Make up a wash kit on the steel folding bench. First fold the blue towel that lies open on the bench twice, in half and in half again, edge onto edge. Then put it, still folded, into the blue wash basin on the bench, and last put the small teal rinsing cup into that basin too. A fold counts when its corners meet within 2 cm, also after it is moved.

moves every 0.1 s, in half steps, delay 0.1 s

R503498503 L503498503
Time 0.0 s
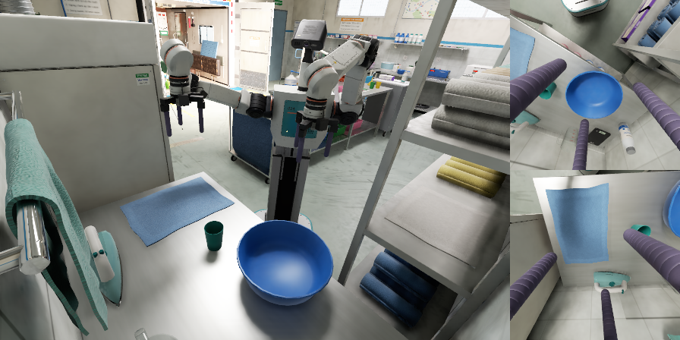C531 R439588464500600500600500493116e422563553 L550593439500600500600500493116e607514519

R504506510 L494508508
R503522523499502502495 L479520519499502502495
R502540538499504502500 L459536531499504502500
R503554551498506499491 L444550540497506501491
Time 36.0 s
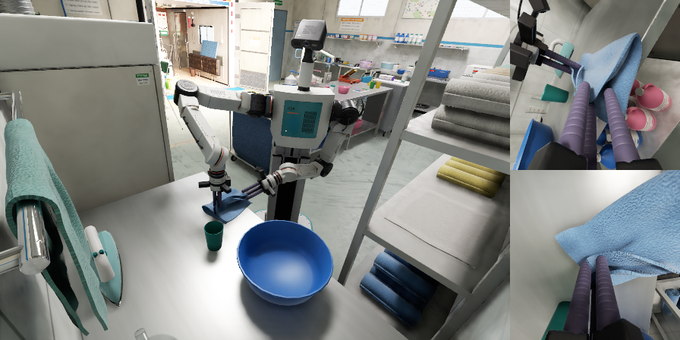C531 R468676465500600500525500597010e423572542 L496675486415531458489567573036e615682581

R502500501500498500510 L540488519
R503500499495492496507 L536488517
R505502498491486490526 L531488515
R507500499486484486500 L524488515
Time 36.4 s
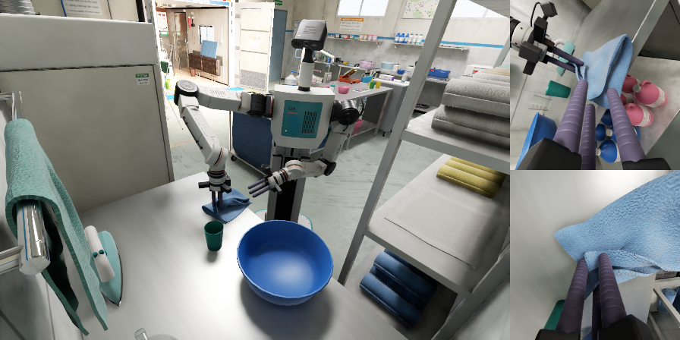C531 R469676465503600498521502598020e422573543 L504672489415531458489567573036e621682585

R512498498484484482540 L524486515
R519496495482490480500 L529482514
R526494496481496477533 L531480515
R526492494483500478500 L531482515
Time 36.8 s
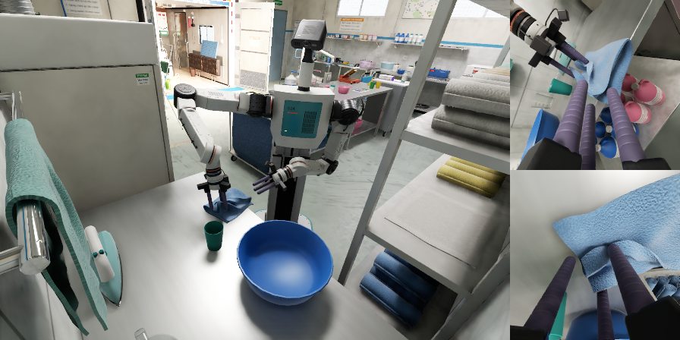C531 R472676463517598487513511599065e418579552 L510669492415531458489567573036e625681588

R521492496486502481500 L525482513
R512496498492500488500 L516490509
R504498500495500496500
R503498499498500499500
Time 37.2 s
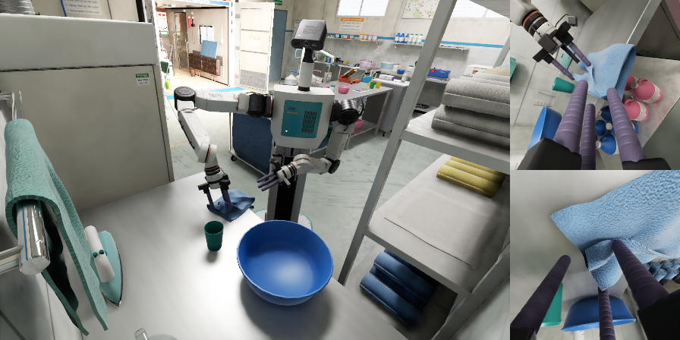C531 R475675462528593479514518597075e416583559 L514667494415531458489567573036e629681590

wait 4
R501498503
L502498501
hold
R502492501
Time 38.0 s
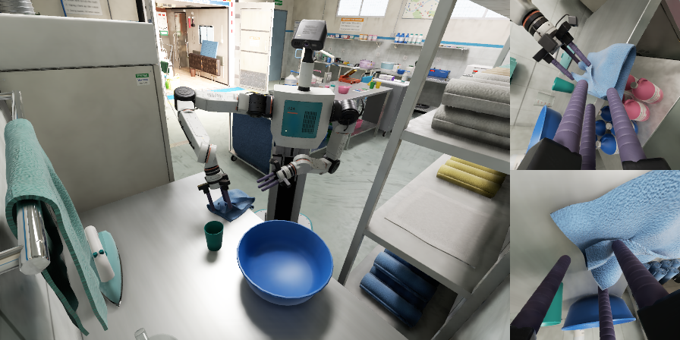C531 R475675462529593478515518597075e416584559 L514667494415531458489567573036e629681590

R502478501
R501466503
R500460506
R496462514
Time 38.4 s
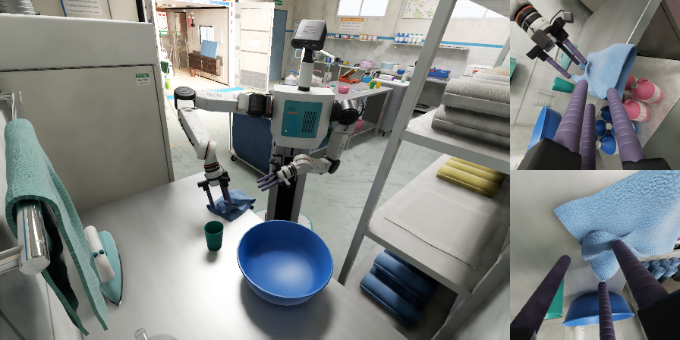C531 R475671462529593478515518597075e416584561 L514667494415531458489567574036e629681590

R494472526
R492482536
R492486536
R494488530
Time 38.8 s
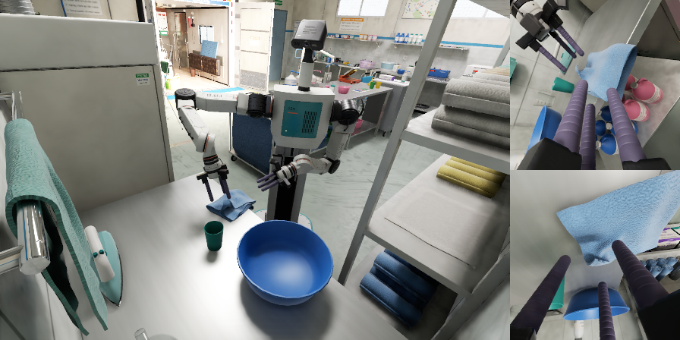C531 R473665468529593478515518597075e415587568 L514667494415531458489567573036e629681590

R498492516
hold
hold
hold
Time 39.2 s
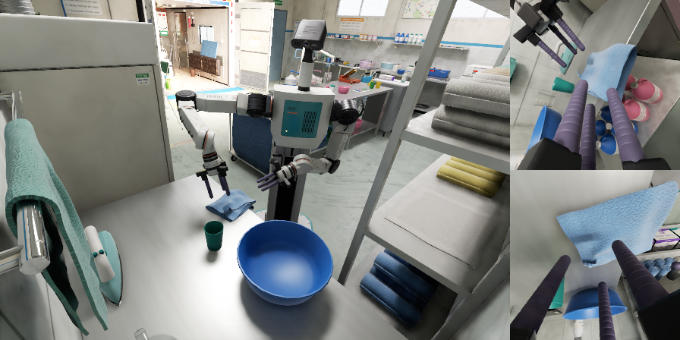C531 R472664471529593478515518597075e414590573 L514667494415531458489567574036e629681590

R501498503500498500500 L499498502500500500503
R505498498500490504500 L492498499502498501500
R508498492501480509497 L485498494504496502505
R509500489502472512500 L480498492507496503500
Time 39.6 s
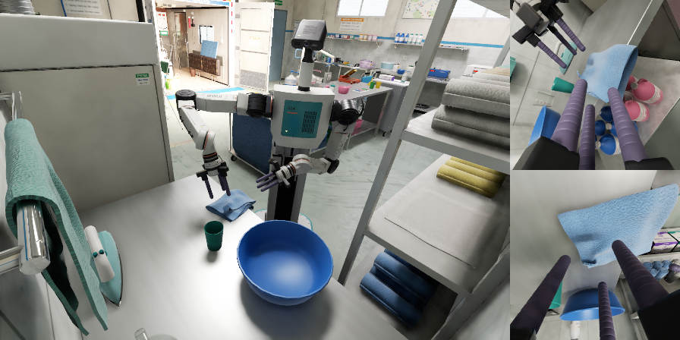C531 R472664470528594480509518598075e414589572 L512667494415532458488566574041e628681590

R510500487502468512496 L478496491507496503503
R510498487502468512500 L476496490508496501500
R512498488502468512500 L475498492508496501503
R510498487502468512500 L475496492506496500500e467498491
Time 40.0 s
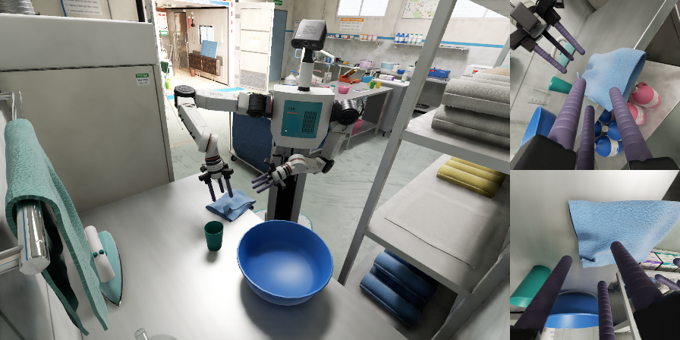C531 R474665467523596488484516597070e416582561 L507667491416533457484561578047e619681590

R509498489500470511500 L479496493506496500500e479502483
R507498494500482506500 L489498495e499506476
R504498500501494503497 Le519510471
R501498503500500500497 Le527510466
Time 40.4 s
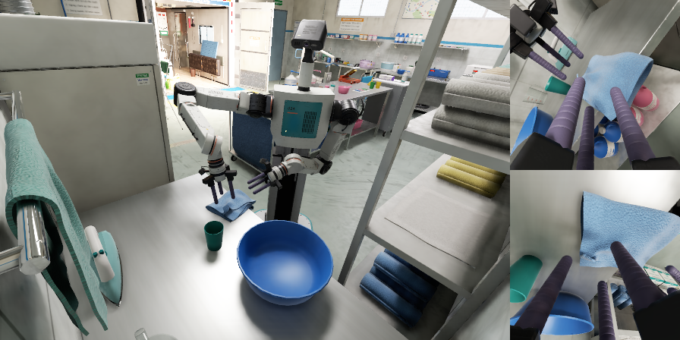C531 R475665465519598492466514593070e418576553 L503667489417534457483558579047e615681587

R501498503500500500500 L502496501499500502503e525508467
R506498496500488504500 L493496497504498502500e503504477
R508500490500474511495 L481498494506496500505
R510500487501468513500 L476498490506496502500
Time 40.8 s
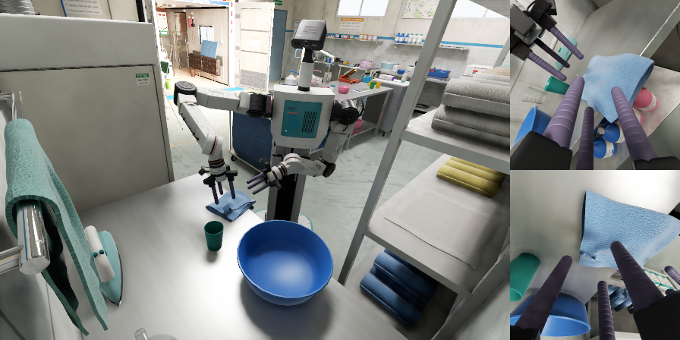C531 R476665464517598494460513591070e419575551 L501667489417534456481557580052e619682581

R510500487502468512497 L476498490507496503503
R510498487502468512500 L478496491508496501500e472498484
R509498489500468511500 L478496491508496501503e485502468
R510498487500468511500 L478498491507496503500e493502460
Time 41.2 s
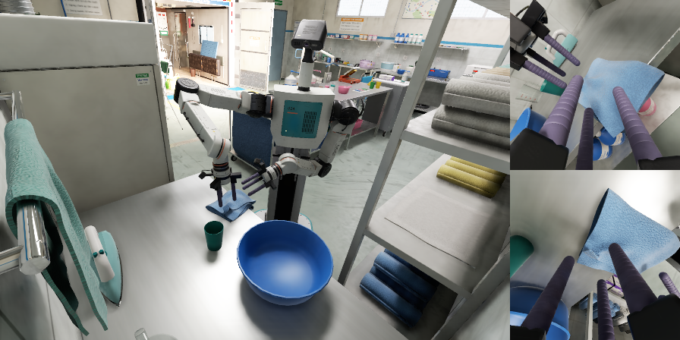C531 R477666461510599498440508580063e423570542 L496666487418536456478552582055e612682580

R510502487502468512497 L473500491506496502500e494502458
R509508489502472512500 L470504488506496500500e491502455
R508516490501478509500 L469510485506496500500e491500453
R504524495500486506500 L473514487e494500463
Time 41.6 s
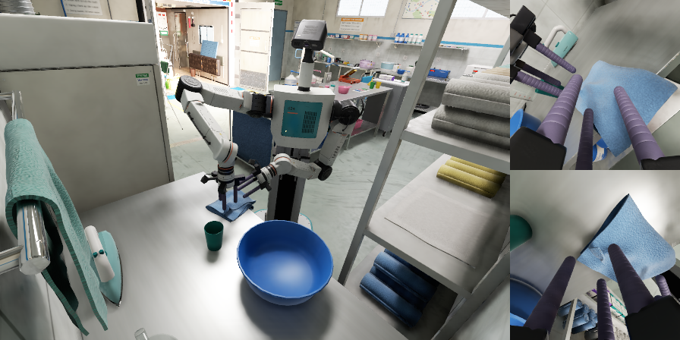C531 R479667458501600501421501562060e428566534 L489667483419537455475547584058e611682571

R502528501 L480518490500500500503e503500467
R503526503 L491520496e511502474
R502522501 L500520500
R502522501 L504518502e505500504
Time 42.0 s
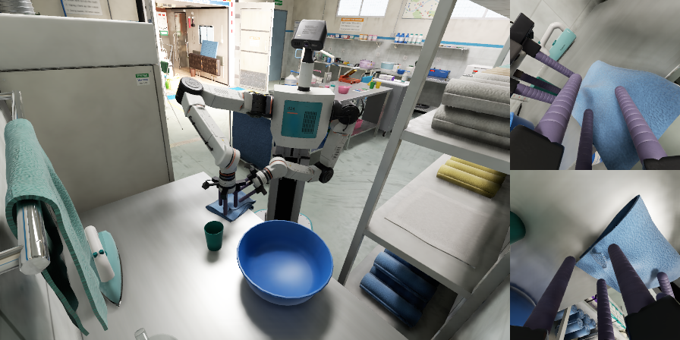C531 R479673457499600501419499558060e430567530 L485671481419538455474547585061e611682564

R501520503 L502516501e496500514
R501512503 L502510501499500502497e494500510
Le497500503
hold
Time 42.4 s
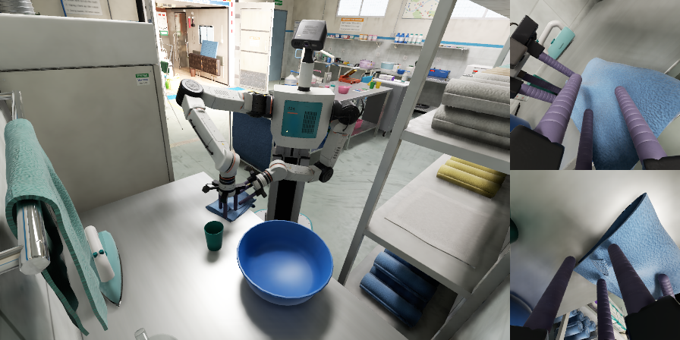C531 R479677457499600500419499558060e430569529 L485675481419537455474547585061e611682566

hold
hold
L501500503
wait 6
R502500501500500500485
R502500501500500500470
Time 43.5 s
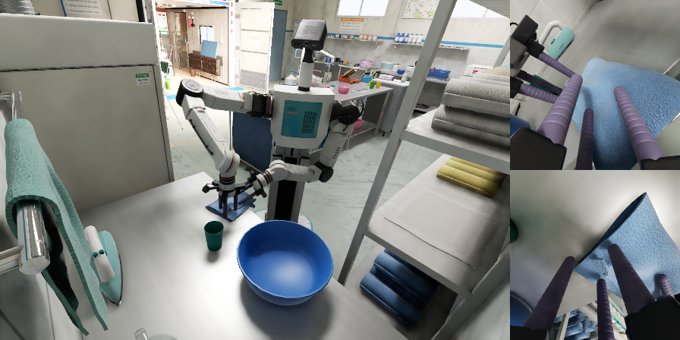C531 R479677457499600500419499559060e430569529 L485675481419537455474547585058e611682566

R503500503
R503500503500500500463
hold
hold
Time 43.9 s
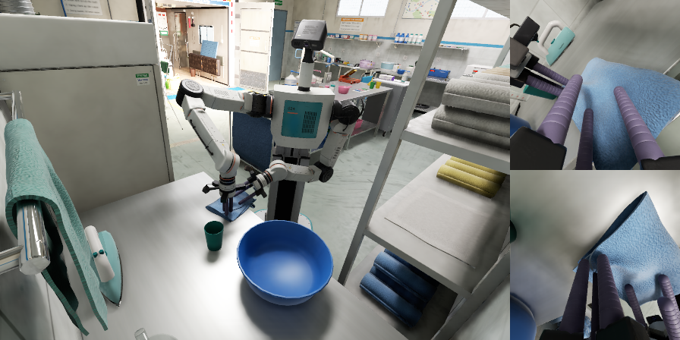C531 R479678457500600501419499559016e430569529 L485675481419537455474547585058e611682566

R502498501500500500492
R502500501500500500492
R502500501500500500495
R501498503498500499495
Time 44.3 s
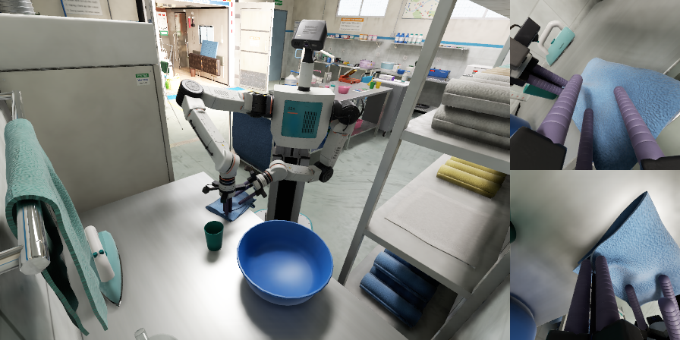C531 R479678457500600501419499559009e430569529 L485675481419537455474547585058e611682566

R501498503498500499495
hold
R502498501
hold
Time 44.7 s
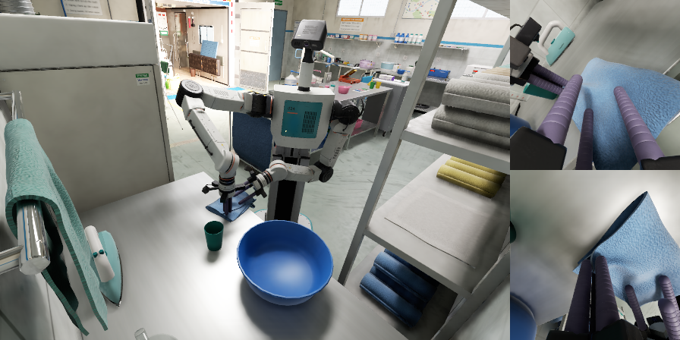C531 R479678457500600500419500559009e430569529 L485675481419537455474547585058e611682566

hold
hold
R504494500
R506488496
R507486494
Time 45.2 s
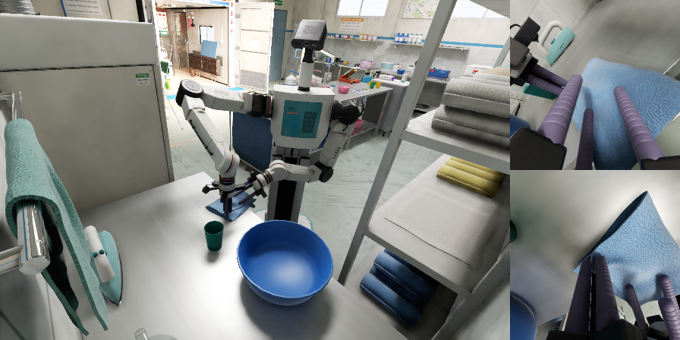C531 R480678457500600500419500559009e430569529 L485675481419537455474547585058e611682566

R507488494
R509494495
R509500495
R509506495
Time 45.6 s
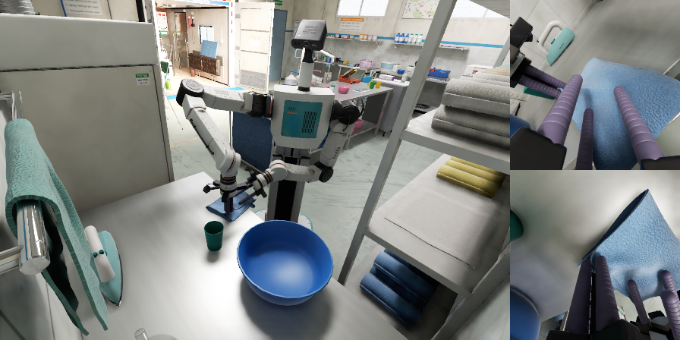C531 R481676455500600500419500559009e431568528 L485675481419537455474547585058e611682566

R509506495
R508504497
hold
R501498503
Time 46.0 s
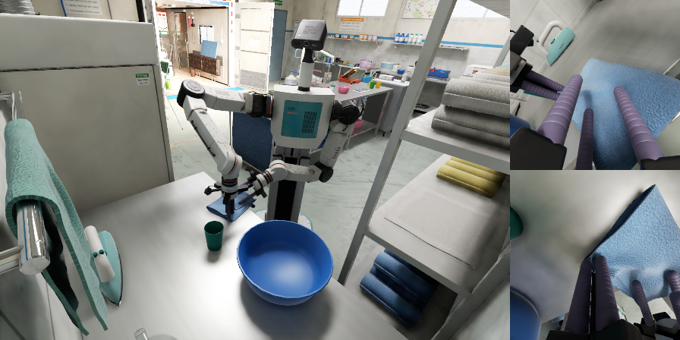C531 R482678454500600500419500559009e432569526 L485675481419537455474547585058e611682566

hold
hold
hold
L501488503
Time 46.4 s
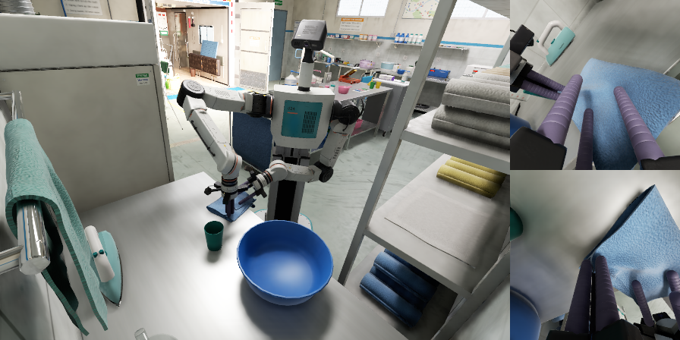C531 R482678454500600500419500559009e432569526 L485675481419537455474547585058e611682566

R502494501 L501474503
R501488503 L507468505e496498488
R498482504 L511472509e506500485
R498476504 L517478516500500500503e510502496
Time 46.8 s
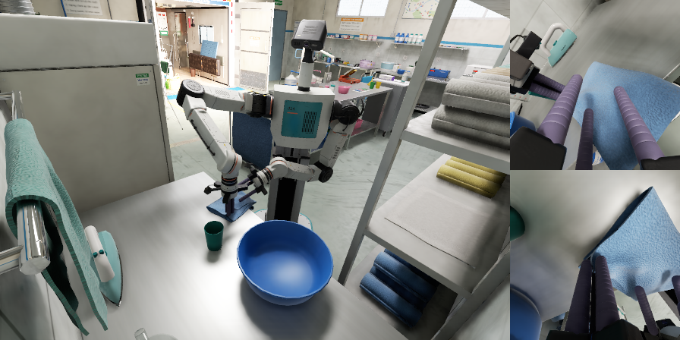C531 R482677454500600500419500559009e432568526 L485671481419537455474547585058e611682566

R497470503 L522482520e509502510
R497470503 L522484520e502500527
R498476504 L522488520e502500527
R501494503 L519490517e508500518
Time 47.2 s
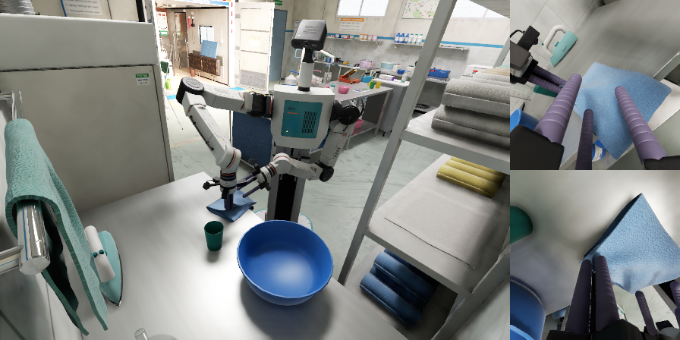C531 R481671454500600500419500559009e431567529 L489667485419537455474547585061e613683568

R504514500 L518496514
R506522496 L517500511e506500518
R506522496 L516500513e498498525
R507520499 L514496514e495498528
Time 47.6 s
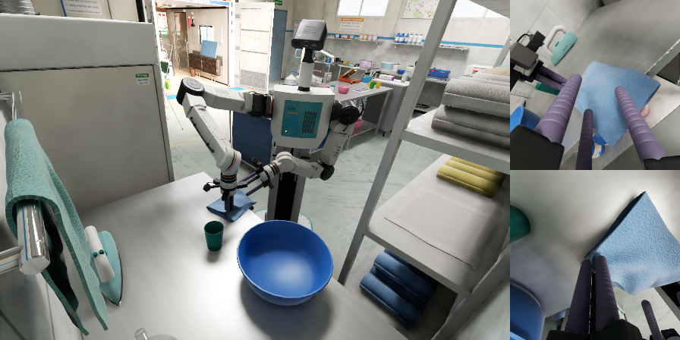C531 R481674454500600500419500559009e432567528 L494667488419537455474547585061e615683573

R506518500 L514498514e496496524
Le496498514
hold
hold
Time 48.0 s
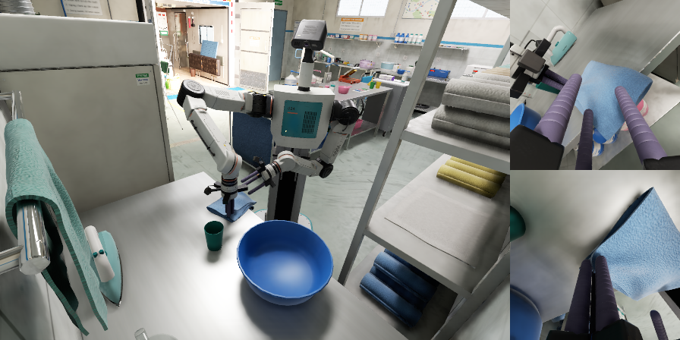C531 R482677454500600500419500559009e433569526 L495666490419537455474547585061e615682579

hold
R508500497500500500518
R516498494500500500536
R520498493
R521498491499500502535 L504498502
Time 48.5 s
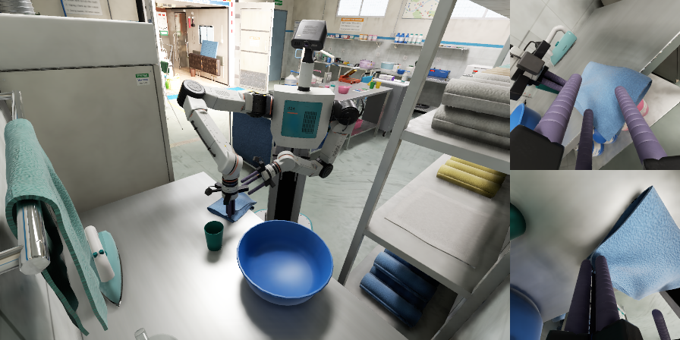C531 R483677453500600500419500559015e433569524 L495666490419537455474547585061e614682579

R522496490
R524496489
R524496489
R522496490
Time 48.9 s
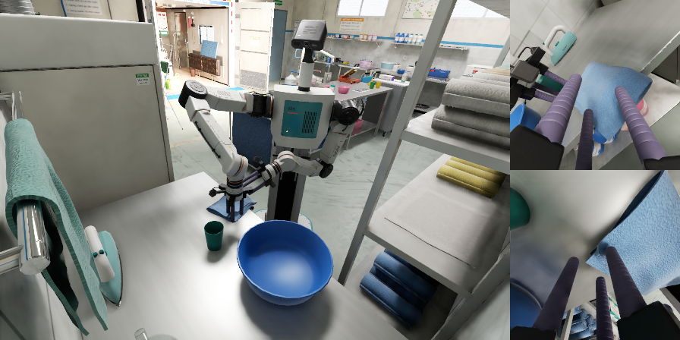C531 R487677451500600500419500559050e437568520 L496666490419537455474547585061e615682579

R521482491
R518468494500502500500
R508462508500512500500
R497466523500524500503
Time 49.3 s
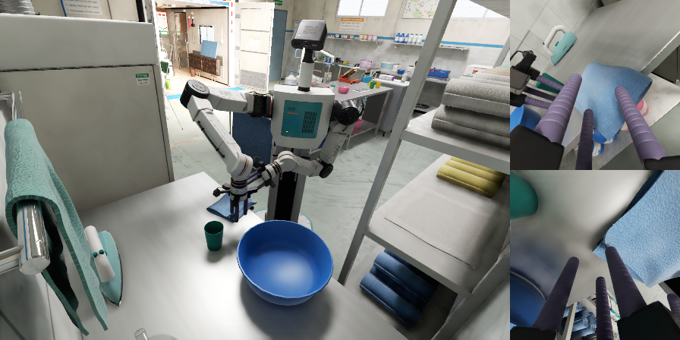C531 R492675448500600500419500559050e439567518 L495667490419537455474547585061e615682579

R489476532500530500500
R485488537500534500504
R485492537500536500500
R486494538500536500500
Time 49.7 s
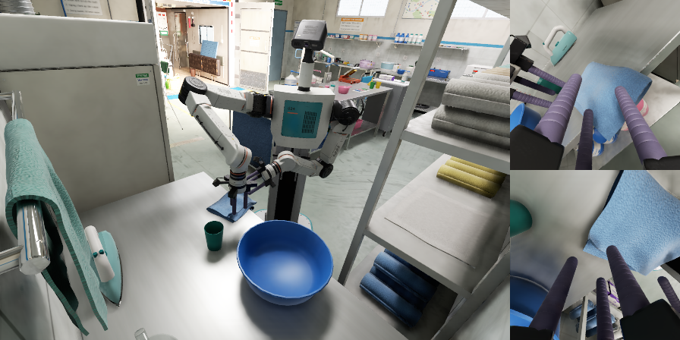C531 R490669454500600500434500575054e435565524 L495666490419537455474547585061e615682579

R486494538500536500500
R485494537502536501503
R485492537502536501500
R486494538500536500500
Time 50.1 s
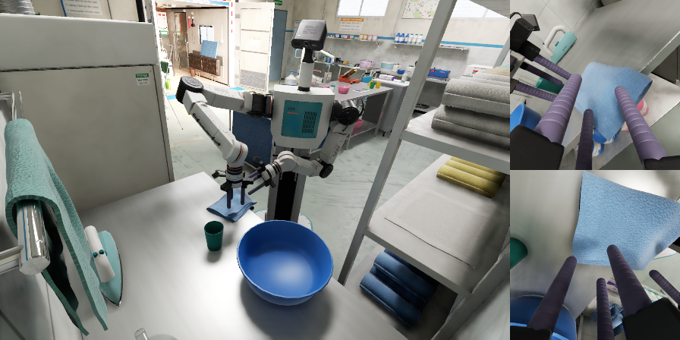C531 R487668461500600500454500589056e430566532 L496666490419537455474547585061e615682579

R486494538499536502500
R485492537499536502503
R485492537500536500500
R487494536502534501500
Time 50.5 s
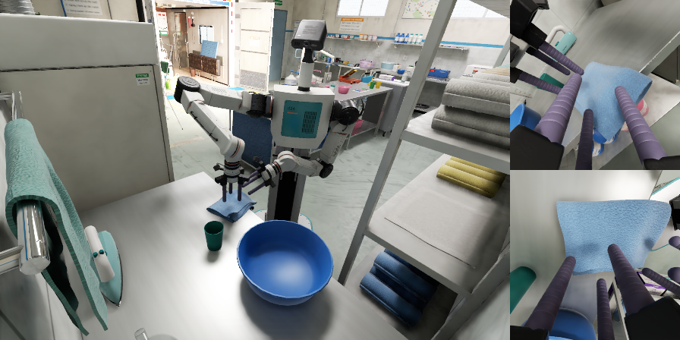C531 R483667469500600499484500599060e425568540 L495666490419537455474547585061e615682579

R489496530502528501500
R491494522500520500500
R496496514500510500500
hold
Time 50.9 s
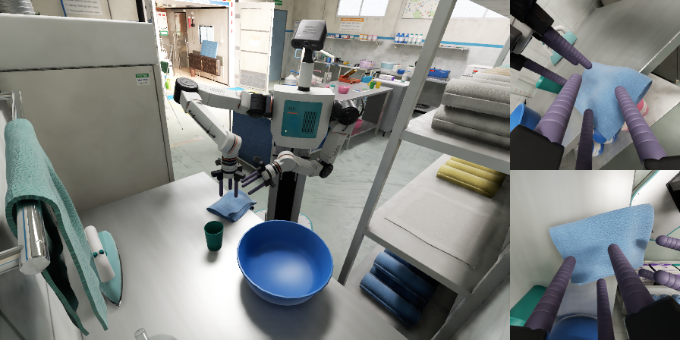C531 R480666476500600500505500600060e421571548 L495666490419537455474547585061e615682578

hold
hold
hold
R498498499503514503503 L521498507508502506500
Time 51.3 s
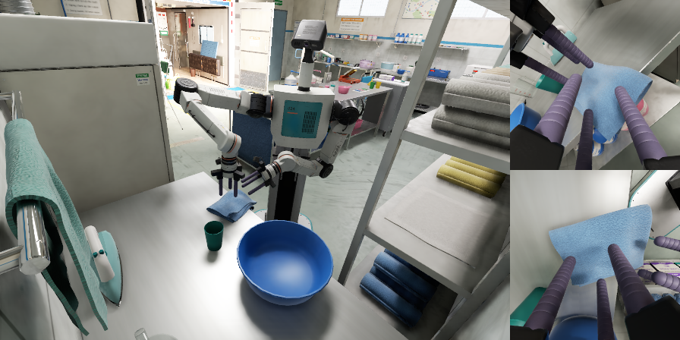C531 R479666476500600500507500600060e421571548 L496666490419537455474547585061e615682578

R494500493507526505507 L542500509518504510503
R495500487507532505500 L561502510522504514500
R495502487508534506503 L569504512526504515505
R491502490508536508500 L566506508530506517500
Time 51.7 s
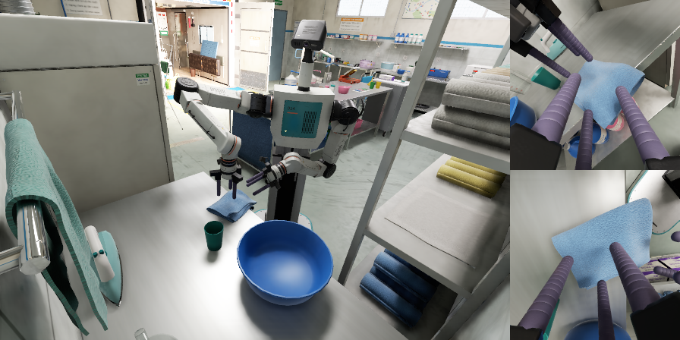C531 R478666474497600504523497597067e423569544 L503667491416537460473535590064e622683579

R490502487508536508503 L558508502529506519500
R490504487508536506500 L552512496529506519500
R492508488507534505500 L547514491528506516505
R495520487506530507500 L542516487528506516500
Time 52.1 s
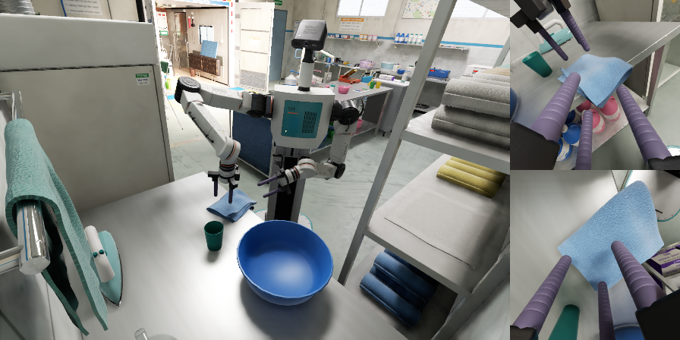C531 R476667472495599511546493589073e426568538 L515669492410533470473514595066e636683578

R500528485505524504500 L538516486529506519500e561492463
R509530484501512503500 L537516483529506519500e570486451
R515526485499504502503 L537516483529506519505e571482450
R519518486498500499500 L537516483529506519500e562482455
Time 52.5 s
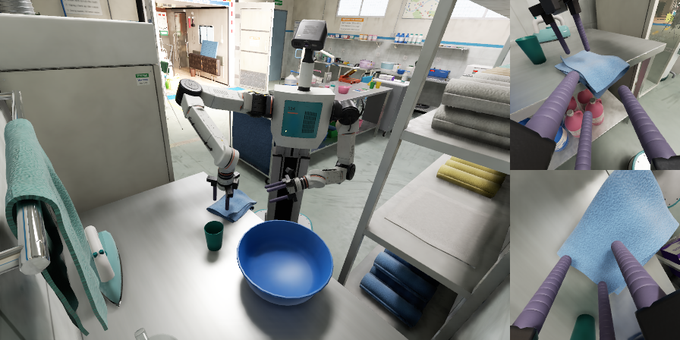C531 R475673468494598516563491577073e429569531 L525673488405526482478486597071e650681570

R521514487 L537518483528506516500e551482461
R517514490494500498500 L536518482528506516503e542482468
R512516492488500497500 L535516484527504518504e533484473
R508516497481500494500 L530512486522504514500e524490480
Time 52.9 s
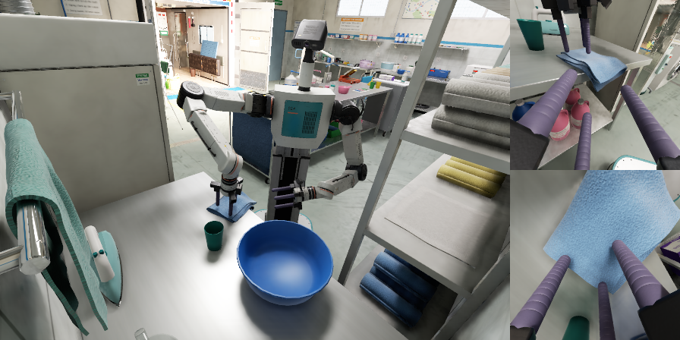C531 R479678464494599515564492577076e431571527 L533677484402516491485463592079e662677562

R504514500476500490500 L521508491517504511500e512494486
R501508503482500492500 L510502498
R501502503
L502498501500500500500
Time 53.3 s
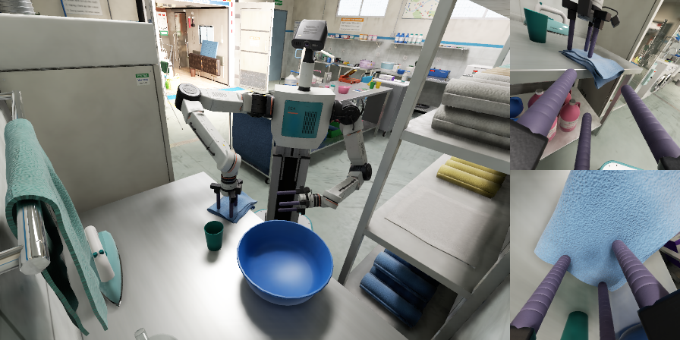C531 R480681464499600502563499577075e426575534 L537680482401509495491450586080e666675559

L503500499
hold
hold
hold
R494500489500496500500 L501498503492500499500e508496492
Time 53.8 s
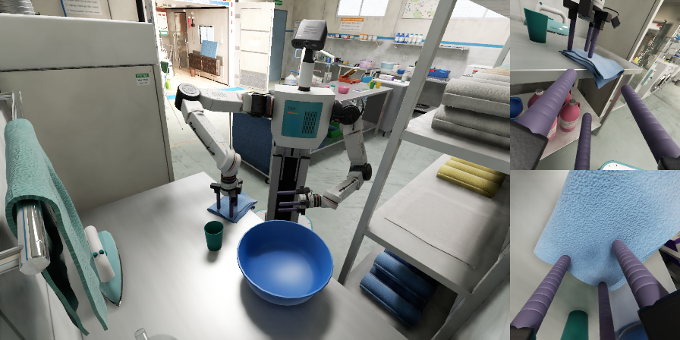C531 R480681464500600500563500577075e426575534 L537680481401509495491450586080e666675559

R488500478500494500500 L500498504481500499500e516490487
R483500473500492500500 L498500504471500497500e519488486
R484500472500488500500 L498500506467500497500e517490490
R484500472499482502500 L500500506465500496500e516492492
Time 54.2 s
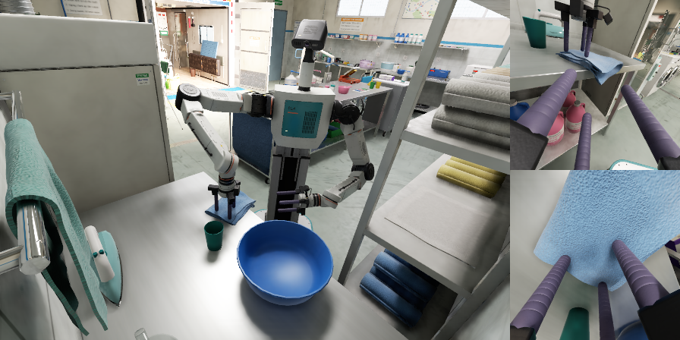C531 R478681460500600500560499580075e427575532 L537680482401510494490462592080e668673557

R486500470499476502500 L500498506465500496500e515492491
R489500474500470500500 L498498506464500498500e513492490
R495500481500466500500 L498500504464500498500e513492490
R502500490499464502500 L498500506465500496500e512492492
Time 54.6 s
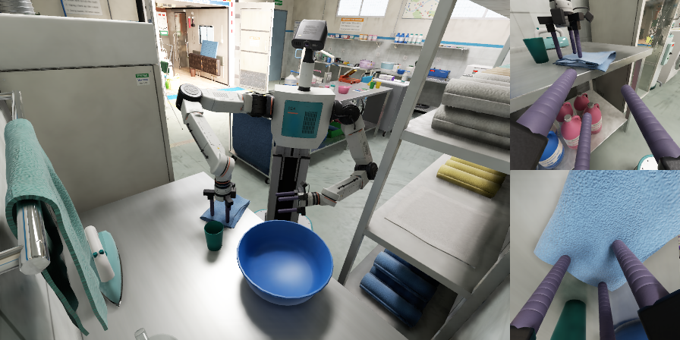C531 R475681454500600500549500587075e429574529 L537680483401510491490485598080e672671555

R507500494499464502500 L500498506465500496500e512492492
R512500498500464500500 L500500506465500496500e512492492
R514500504500464500500 L498500506465500496500e510492491
R515500506500462500500 L498498506465500496500e508492490
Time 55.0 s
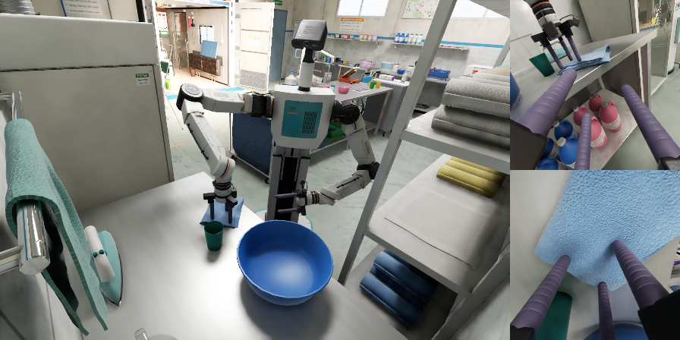C531 R476681451500600500521500598075e430573527 L536680484401510488490516598080e675669554

R516500509500462500500 L498498506465500496500e510492491
R520502510500464500500 L498500506465500496500e508494490
R521502513500464500500 L498500504466500494500e508494492
R520500515502464501500 L498498504466500494500e508492490
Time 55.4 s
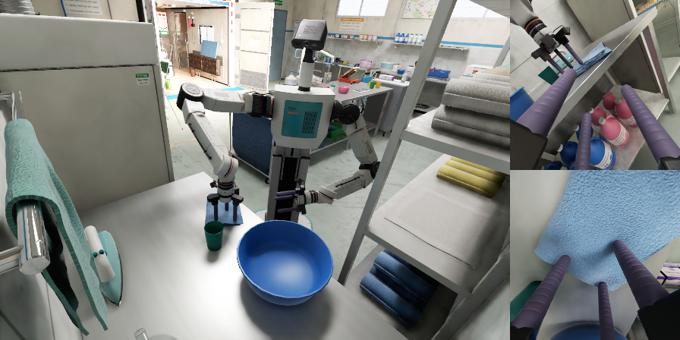C531 R479681452500600500497500600075e431573526 L535680484402510486491539592080e677668552

R521500517502464501500 L498498506464500493500e508492490
R521502517500462500500 L500500506464500493500e508494490
R522500520500462500500 L498500506466500494500e506494490
R521500522500464500500 L498498506466500494500e505494489
